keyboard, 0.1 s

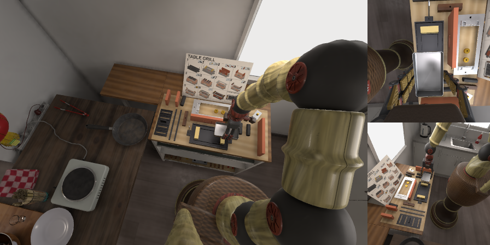R 237 852 338, 1 100 0, 19 0 98, 80. Base. Camera 1048, 0 91 41, 100 0 0

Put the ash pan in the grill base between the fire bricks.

> a16 f18 w6 x10
